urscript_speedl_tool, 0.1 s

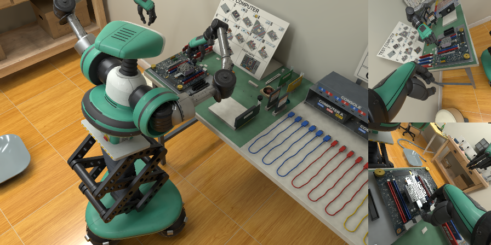R 50 1037 1379, -1 100 0, -96 -1 27, 19, tips 15 23 124, 15 71 126, 7 44 74, -10 40 66, -21 39 60. L -198 940 1565, 1 100 1, -94 0 34, 13, tips 15 -33 125, 24 -61 126, 7 -61 126, -10 -41 66, -21 -39 59. Base. Camera 1964, -1 74 67, 100 1 0

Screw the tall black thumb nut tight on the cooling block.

speedl(in_tool([-0.001, 0.000, 0.033, 0.03, 0.00, -0.55]), a=5) # right
rq_move(224) # right
set_thumb([0.000, 0.012, 0.000]) # right
set_index([0.000, -0.013, 0.000]) # right
set_middle([0.000, 0.000, 0.000]) # right
set_ring([0.000, 0.000, 0.000]) # right
set_little([0.000, 0.000, 0.000]) # right
speedl(in_tool([0.000, 0.000, 0.000, 0.00, 0.00, 0.00]), a=5) # left
rq_move(219) # left
set_thumb([0.000, 0.000, 0.000]) # left
set_index([0.000, 0.000, 0.000]) # left
set_middle([0.000, 0.000, 0.000]) # left
set_ring([0.000, 0.000, 0.000]) # left
set_little([0.000, 0.000, 0.000]) # left
set_base([0.000, 0.000, 0.00])
